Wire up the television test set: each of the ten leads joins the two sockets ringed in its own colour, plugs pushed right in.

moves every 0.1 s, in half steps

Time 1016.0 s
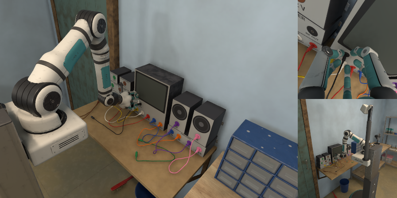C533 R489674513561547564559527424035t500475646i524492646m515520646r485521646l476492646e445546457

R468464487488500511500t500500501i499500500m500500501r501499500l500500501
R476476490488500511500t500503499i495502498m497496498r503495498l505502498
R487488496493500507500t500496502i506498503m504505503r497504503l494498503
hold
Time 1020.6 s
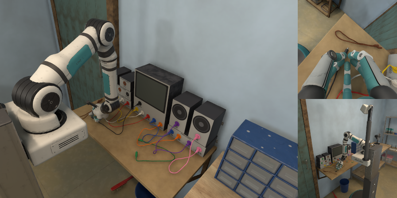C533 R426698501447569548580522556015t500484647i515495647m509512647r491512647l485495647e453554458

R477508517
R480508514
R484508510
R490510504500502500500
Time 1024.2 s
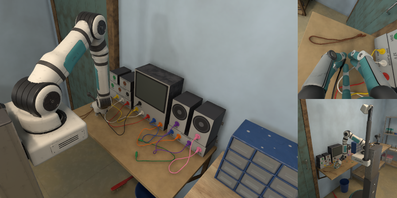C533 R432691512472569567596523517024t500484647i515495647m510513647r480519650l475497650e444547458

R542470521500548500500r507483493l514509493
R542472521500548500500r507483492l514509493
R542474523501548499500r506483492l513509493
R542474523501546499500r505483492l512510493
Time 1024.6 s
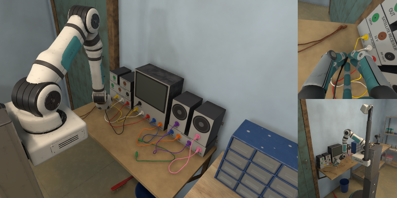C533 R442685518498569572596523481018t500484647i515495647m510513647r489515648l483494648e438541457

R543474525501546499500r503484492l510510493
R543476528501546499500r502484492
R543478528501546499500l507512494
R545478529501546499500r500484493l506513494
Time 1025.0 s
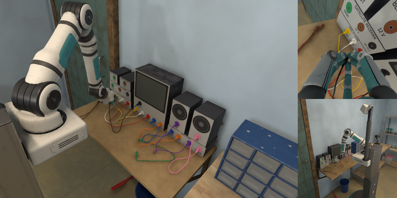C533 R452680524523569569583523450016t500484647i515495647m510513647r493514646l487493646e432538457

R546480531501544499500r499484493
R546484533500542500500l505514494
R545490535499538499500r498484493
R539494532499530499500l505515494
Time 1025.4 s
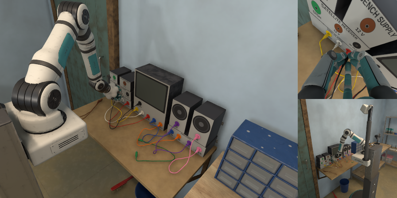C533 R463677531543568558564522426016t500484647i515495647m510513647r493513646l486493646e429539458

R531498526500522500500l505515495
R521498516501514499500r497484494l505516495
R511498506501506499500
R504496501l505516495
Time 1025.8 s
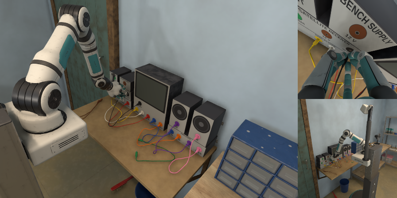C533 R468677536550568553555522420016t500484647i515495647m510513647r492514647l485493647e429542460

Rr497483493l505516494
Rr496483493l506516494
hold
Rl507516493
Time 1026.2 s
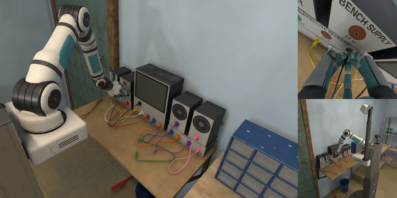C533 R468677536550568553555522420016t500484647i515495647m510513647r492514647l484494647e429542460

Rr496482493l507517493
Rr495482493
hold
R500498497
Rr495481492l508517492
hold
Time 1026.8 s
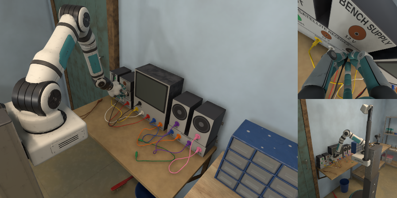C533 R468677536550568553555522420016t500484647i515495647m510513647r492514647l484494647e429542460

Rr494481492
R500498497500502500500l509517492
R501498499503508497500
R501498499506512494500
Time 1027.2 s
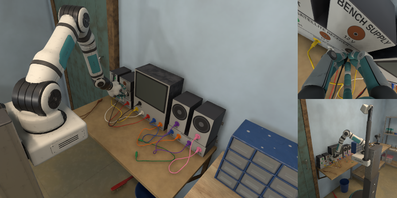C533 R468677536553567552552523418016t500484647i515495647m510513647r491514647l484494647e428543460

R503498500504512496500l510518491
R504498501503508497500r494480492
R506498503501504499500r494480491
R507498502
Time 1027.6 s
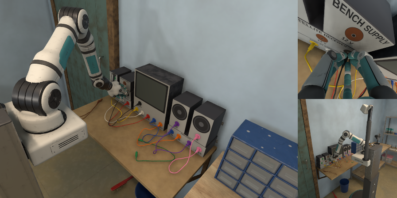C533 R469677537557565550548523416016t500484647i515495647m510513647r491514647l484494647e427544462

R507498502l511518491
R506496503r494479491l511518490
R504496501
R503498500
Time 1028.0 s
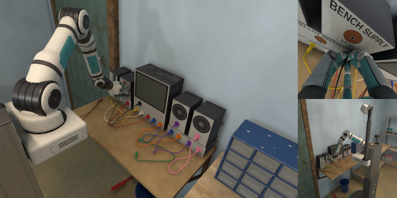C533 R470677538557565550548523416017t500484647i515495647m510513647r491514647l483494647e427545462

R503498500r495479491l512519490
Rr495478491l512519489
hold
Rl513519489
hold
Rr495477490
Rl514520488
hold
R501498499501500499500
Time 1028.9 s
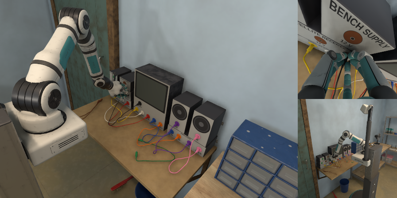C533 R470677538557565550548523416017t500484647i515495647m510513647r491514647l483494647e427545462

R503498497506500494500
R501496496510500490500r495476490l515520487
R500496497513500488500
R501496499512500486500
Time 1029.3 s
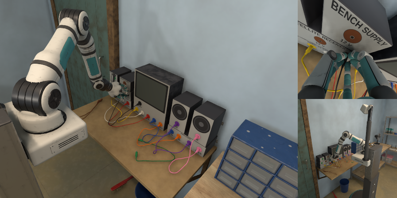C533 R470677538560559554550525417017t500484647i515495647m510513647r490514647l483494648e427547463

R501496499509500489500r495476489l516520486
R503496500507502493500r496476489l517521486
R504496501
R507494504503500497500r496475488l518521485
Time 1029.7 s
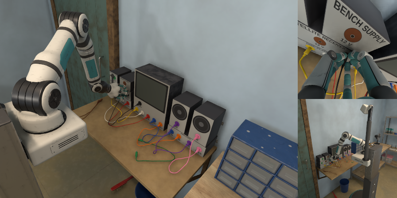C533 R470677538563553556551526418017t500484647i515495647m510513647r490514647l482494648e426549465

R508494506
R510494507l519521484
hold
Rl520521484
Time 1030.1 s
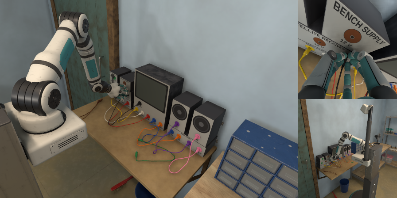C533 R471677539563553556551526418017t500484647i515495647m510513647r490514647l482495648e426549465

Rr497474487l520521483
Rl521521483
hold
Rl522521482
hold
Rr497474486
Rt500502500i498500500m498498499r498484493l514512491
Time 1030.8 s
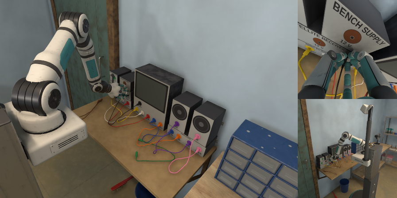C533 R471677539563553556551526418017t500484647i515495647m510513647r490514647l483494648e426549465

R504496501504498496500t500505500i495501500m496495500r500495498l506504497
R503498497507494493500t500498500i502499500m501502500r499498499l503502498
R501500496510492490500t500493500i506498500m504506500r497501499l499502498
R500500494510492490500t500489500i510497500m506509500r493504499l495501498
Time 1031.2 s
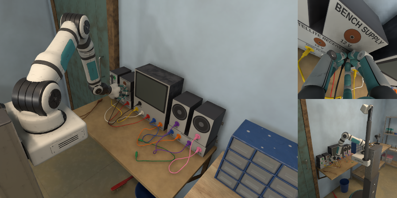C533 R471677539563547562556527422020t500482647i516494646m510514647r490515646l482493647e426551466

R499498496509492492500t500489500i511497500m507510500r491508499l490500498
R499496496507494493500t500492500i509497500m505508500r490509499l488499498
R499494496i508497501r491508500l489499500
R499494496501498499500i507498501r497504501l495498501
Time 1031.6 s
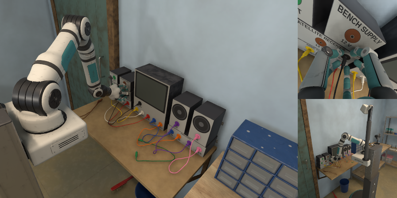C533 R471676539563542566560528425042t500472647i525492646m516522647r480524645l471493645e427553466

R499494496i506498501m501501500r501500502l500498502
Rr503499501
R499498496i504499501l502500501
R499502496r502499500l502500500
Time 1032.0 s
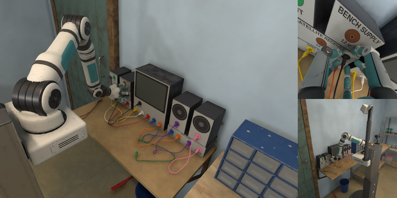C533 R470676538562542566560528425041t500472647i529491646m517523647r482524647l472491647e427552466

R499510496
R500516497
R500516497i501500501
R500512497t500502500i499500500m499498500r501499500l501501500
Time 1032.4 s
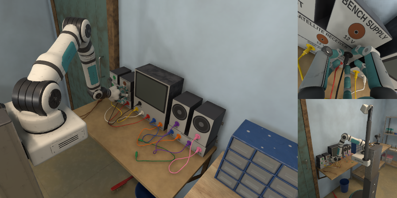C533 R470679538562542566560528425041t500472647i530490647m517523647r483523647l473491646e427555467

R500508497t500504499i496501499m497496499r503497499l504501499
R501504499t500510495i487504494m492489494r508489494l513504494
Rt500517492i476508488m486481488r514480488l523507488
R503498497t500499501i502500501m501501501r499501501l498500501
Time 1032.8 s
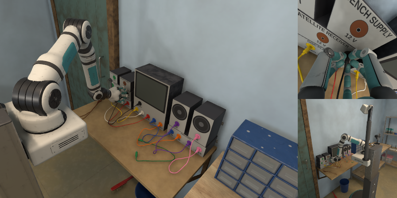C533 R470681538562542566560528425012t500485641i514495640m507510640r492511641l487495640e427556468

Rt500497504i506498505m503504505
R501496499t500496505i507498507m507510507l489498506
Rm503505503
Rt500504500i496501500
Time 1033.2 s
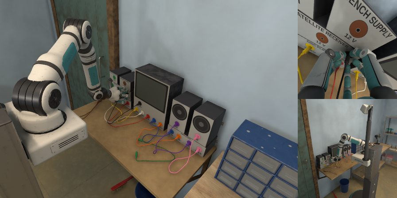C533 R471681538562542566560528425029t500481647i522493647m514519647r486520646l476492646e427556468

Rt500505500i494502500m501501500
Rt500505500i494502500
Rt500505500i495502500
Rt500505500i494502500
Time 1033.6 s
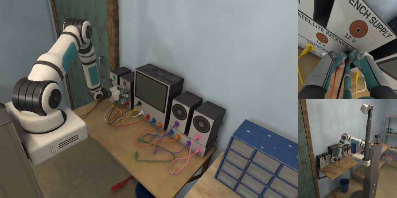C533 R471681538562542566560528425026t500486647i516495647m514520647r485520646l476492647e427556468

Rt500505500i494502500
Rt500499500i494502500
Rt500504498i494502497m496495498r502497499l505502498
Rt500513492i483505488m489485491r509487492l517505491
